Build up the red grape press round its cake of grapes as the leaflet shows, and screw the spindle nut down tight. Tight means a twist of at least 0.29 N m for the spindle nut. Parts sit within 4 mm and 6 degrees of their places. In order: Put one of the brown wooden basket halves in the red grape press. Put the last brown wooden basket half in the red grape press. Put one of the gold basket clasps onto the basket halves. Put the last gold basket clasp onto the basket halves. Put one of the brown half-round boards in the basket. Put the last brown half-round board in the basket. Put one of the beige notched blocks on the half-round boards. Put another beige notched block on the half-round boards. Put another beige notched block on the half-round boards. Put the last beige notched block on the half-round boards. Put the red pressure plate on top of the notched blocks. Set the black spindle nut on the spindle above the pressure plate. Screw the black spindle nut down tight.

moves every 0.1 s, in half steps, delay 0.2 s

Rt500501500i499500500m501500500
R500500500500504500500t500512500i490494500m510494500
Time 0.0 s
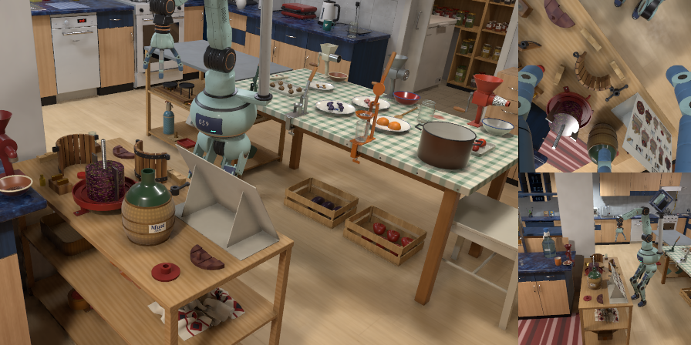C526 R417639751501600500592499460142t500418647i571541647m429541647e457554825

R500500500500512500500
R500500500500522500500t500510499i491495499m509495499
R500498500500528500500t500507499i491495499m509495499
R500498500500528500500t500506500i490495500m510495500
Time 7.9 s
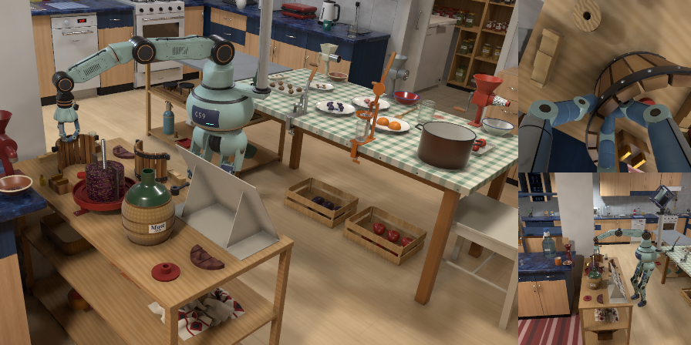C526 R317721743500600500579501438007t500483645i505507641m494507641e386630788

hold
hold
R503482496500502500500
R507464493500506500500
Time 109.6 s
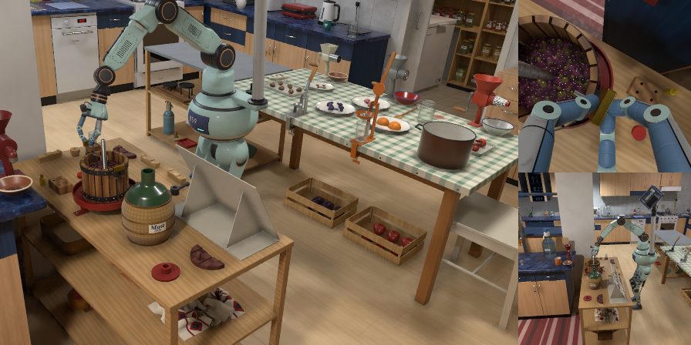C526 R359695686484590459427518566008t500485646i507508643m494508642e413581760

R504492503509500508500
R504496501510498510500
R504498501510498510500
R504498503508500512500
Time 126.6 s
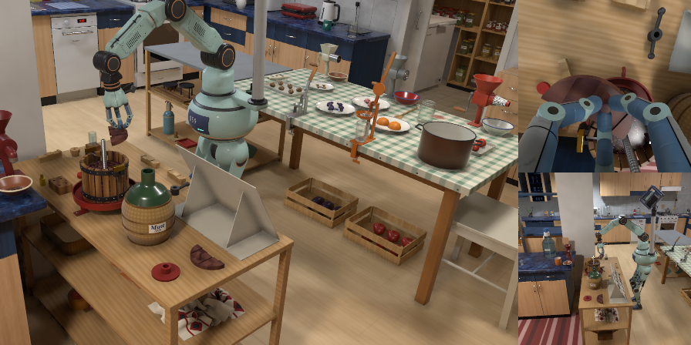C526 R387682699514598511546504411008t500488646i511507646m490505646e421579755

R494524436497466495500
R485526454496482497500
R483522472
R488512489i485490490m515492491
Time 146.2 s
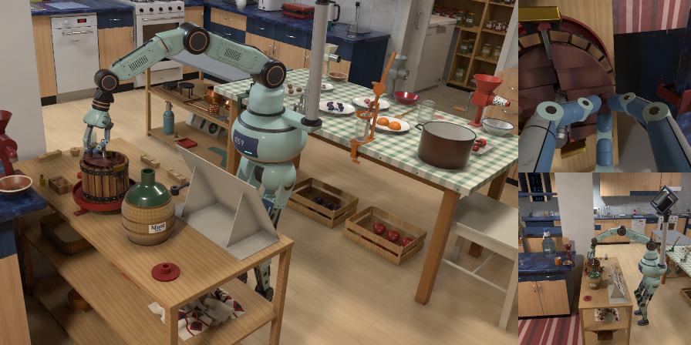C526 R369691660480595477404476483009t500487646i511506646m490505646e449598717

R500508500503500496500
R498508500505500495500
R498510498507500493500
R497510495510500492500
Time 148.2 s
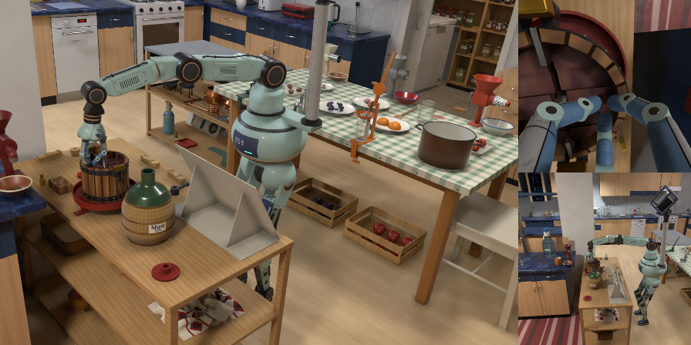C526 R368702659493599490402491480008t500487646i511506646m490505646e444624712

hold
hold
hold
hold
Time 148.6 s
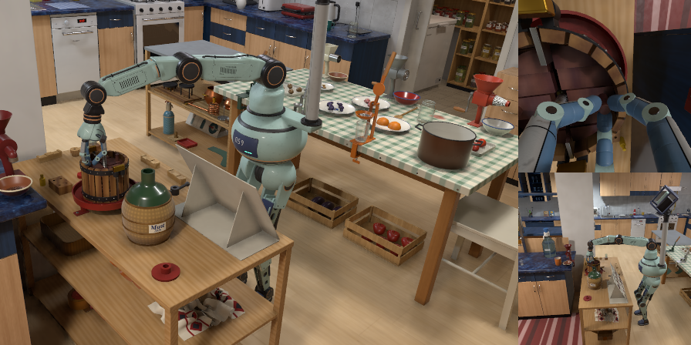C526 R368702659493599490402491480009t500487646i511506646m490505646e444624712

Rt500508496i490494494m510495494
Rt500502499i498499499m502499499
R500500500t500498500i501501500m499501500
Rt500497500i503501500m498501500
Ri502501500m498501500
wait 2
R500496500t500501500
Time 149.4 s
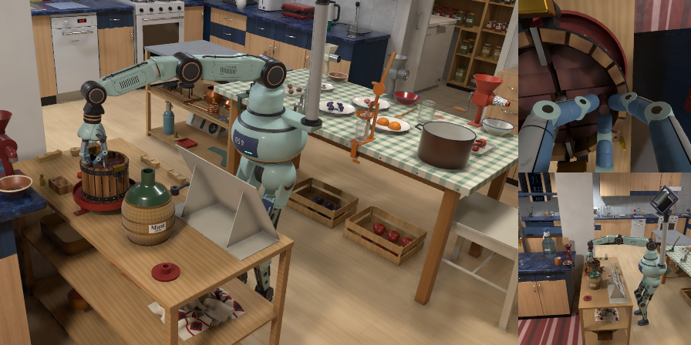C526 R368702659493599490402491480014t500484646i513507646m488507646e444624712

R500494500i502502501
R500494500m498501500
R500494500i501501500
R500492500
R500492500
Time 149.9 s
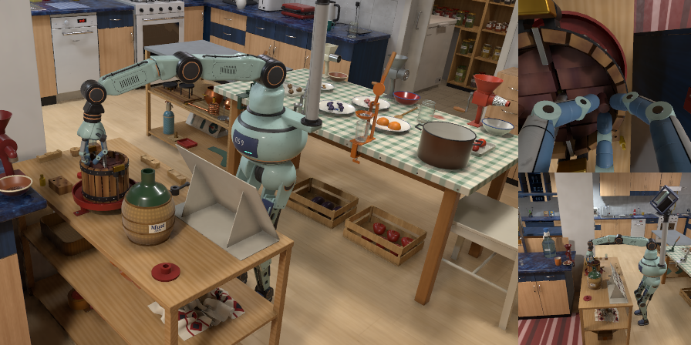C526 R368701659493599490402491480015t500484646i514508646m487507646e444623712

R500488500
R500486500t500499500
R500484500
R500486500t500498500
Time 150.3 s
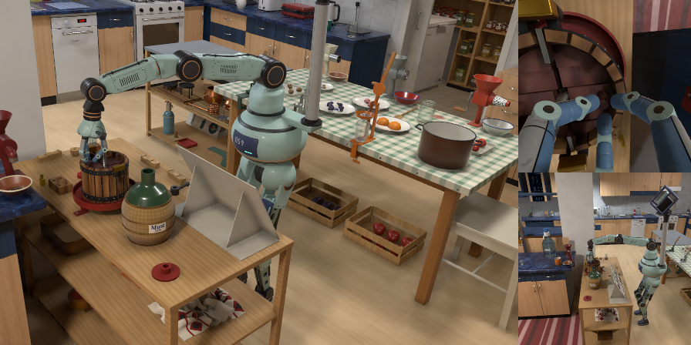C526 R368699659493599490402491480017t500485646i514508646m485508646e444622713

Rt500499501
Rt500499501
Ri501500500m499501500
hold
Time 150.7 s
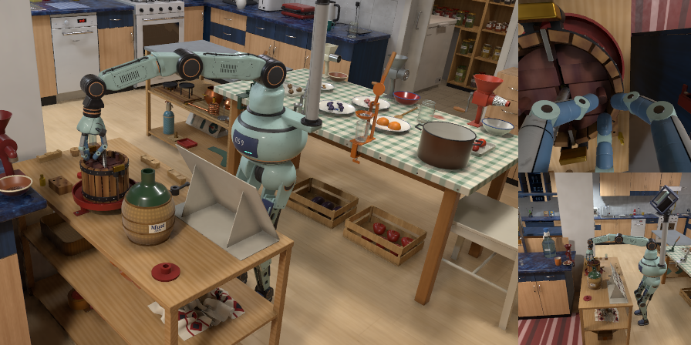C526 R368696659493599490402491480018t500483646i514508646m485508646e444621713

R500494500502500500500t500492500i508504500m493504500
R500480500502496500500t500481500i517510500m484510500
R500460498502488502500m485509500
R500434500503474507500
R502416500504460509500
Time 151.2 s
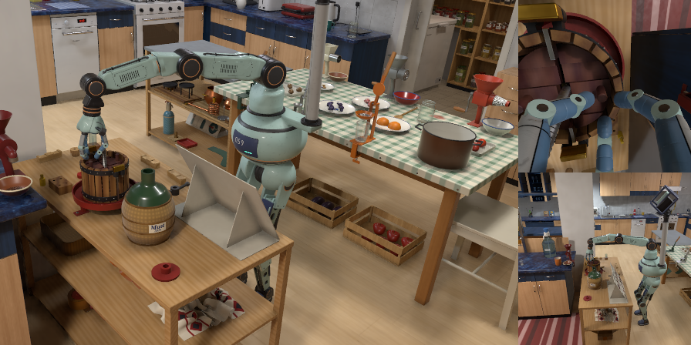C526 R368693659493599491403491478042t500470647i525514646m476514647e444619713

R502400500506452511500
R502404509508448510500
R501422525509446508500
R499452547509444506500
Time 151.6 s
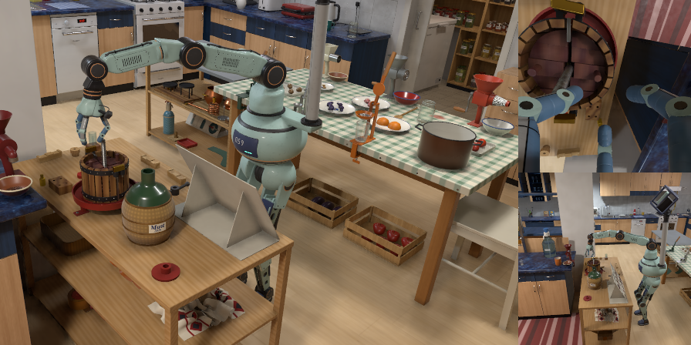C526 R368677659489599491413486453057t500464647i532518646m469518647e447608713

R496484571511444504500
R497510589514444501500
R497524597516444501500
R497532599516446501500
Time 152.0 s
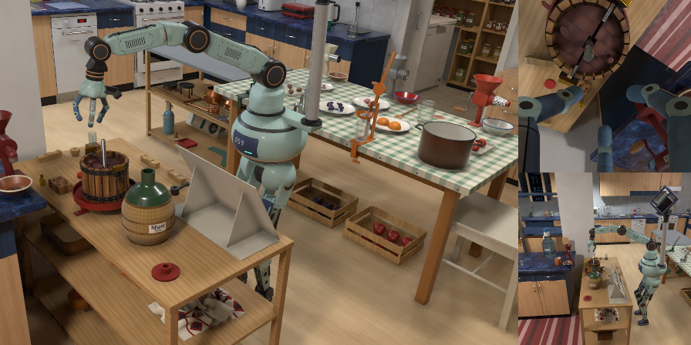C526 R368666668487599492441486420057t500464647i532518646m469518647e449595719

R496534601514446501500
R496536603514444501500
R496538601514444501500
R498546591514442501500
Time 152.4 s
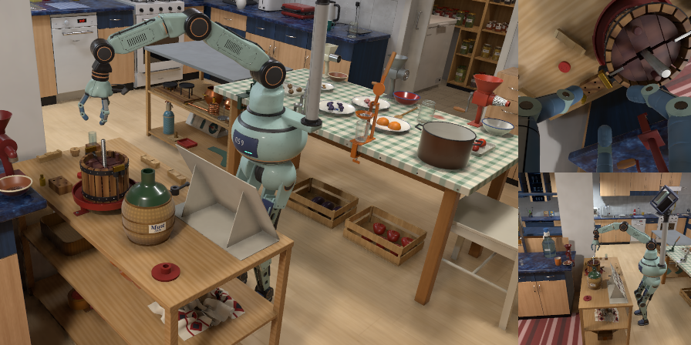C526 R367672690488599498480495402057t500464647i532518646m469518647e450586728

R499562575512440500500
R499578557512440500500
R499594536514440501500
R499602516514442501500
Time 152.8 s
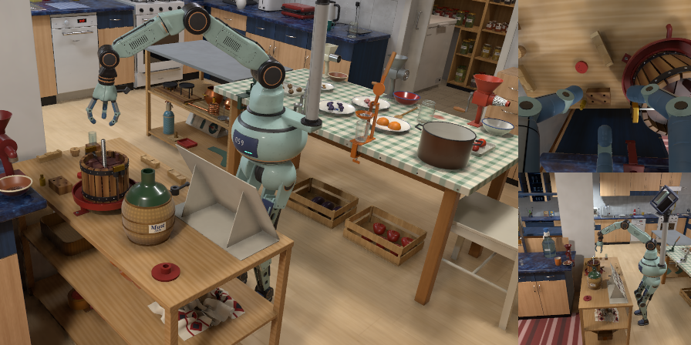C526 R366685712487599501530505405057t500464647i532518646m469518647e447585737

R501608506514444501500
R500608500512446500500
R500608498512446500500
R500606500512448500500
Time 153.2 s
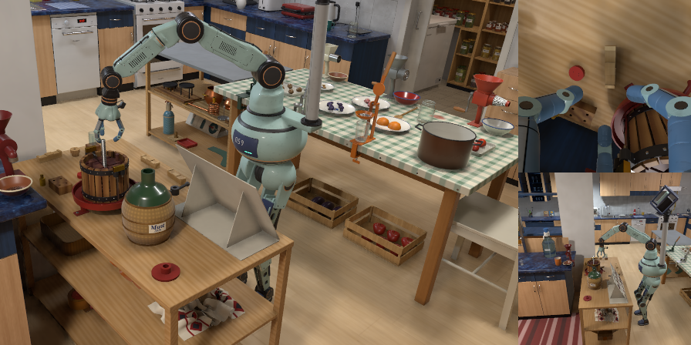C526 R366708716485599505568514428057t500464647i532518646m469518647e441597734

R502596500510456500500
R500582498506466501500
R500558500504482503500
R500536500502494502500
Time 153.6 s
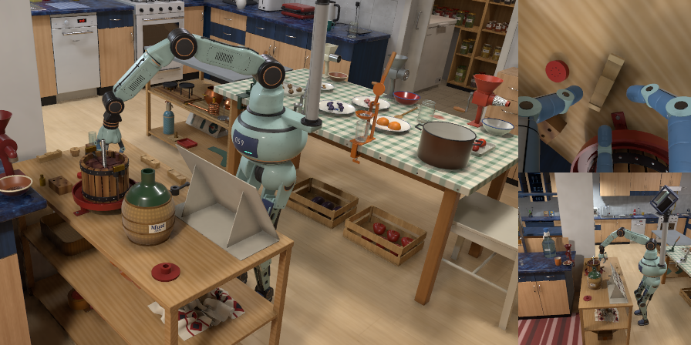C526 R366728716484598508588518455057t500464647i532518646m469518647e437609732

R500516500
R502504500500500500500
hold
R500498500
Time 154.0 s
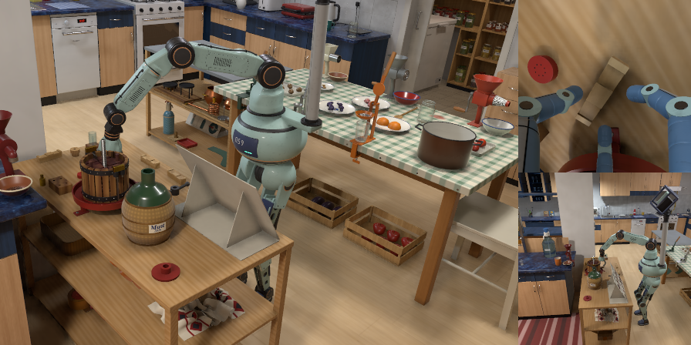C526 R366737716482598508591519463057t500464647i532518646m469518647e436615732

R498502500
R495510497
R495520493498500500500
R495528493
R496532497t500509500i493496500m507496500
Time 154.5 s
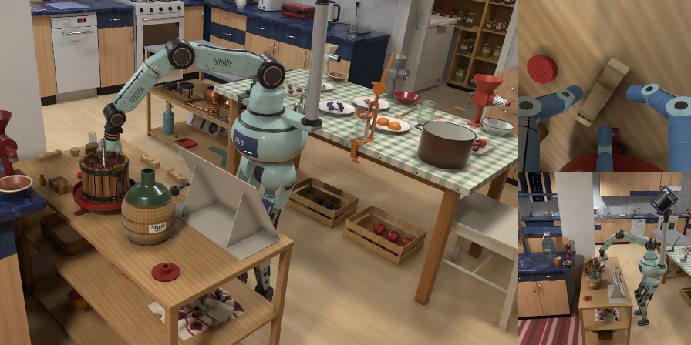C526 R366738716483598508591519463057t500464647i532518646m469518647e435616731

R500528500t500512500i490495500m510494500
R500520500t500513500i490494500m510494500
Rt500502499i496498500m503498500
R498502500t500503498i497498498m503498498
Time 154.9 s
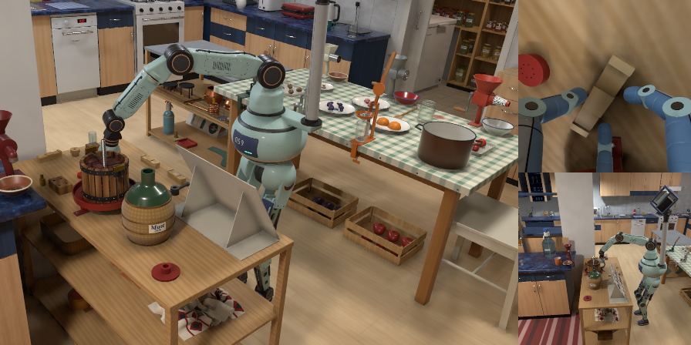C526 R365745715483598507591519463045t500471647i527515646m474515647e434622731

Rt500507497i494496497m507495497
Rt500509497i492495496m509494496
hold
R498500502t500509497i494494498m507494497
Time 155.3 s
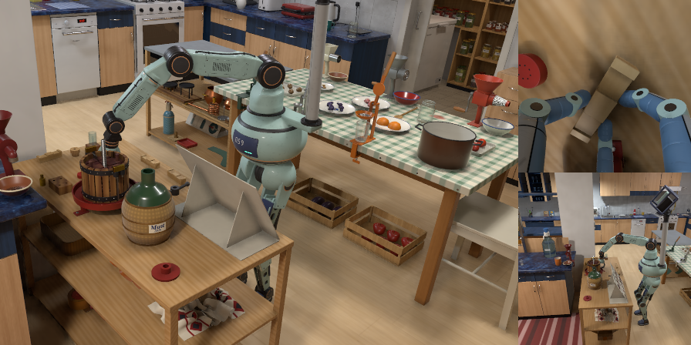C526 R365746715483598507591519463035t500474646i521513645m479513646e434624731

hold
hold
Ri496495498
R500500500
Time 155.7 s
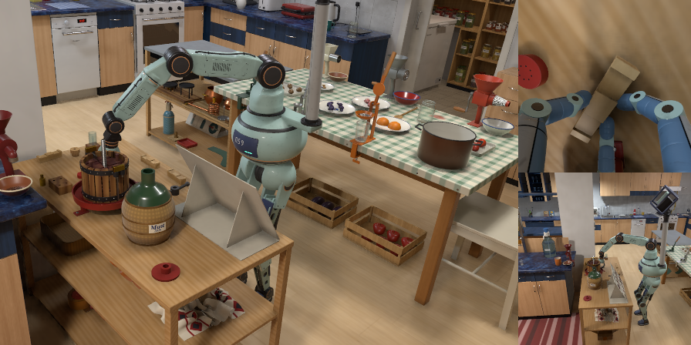C526 R364746715483598507591519463029t500475646i517513644m484513644e434624731

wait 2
R500482500500502502500
R500462500
R500436500502504502500
R502414500502508502500
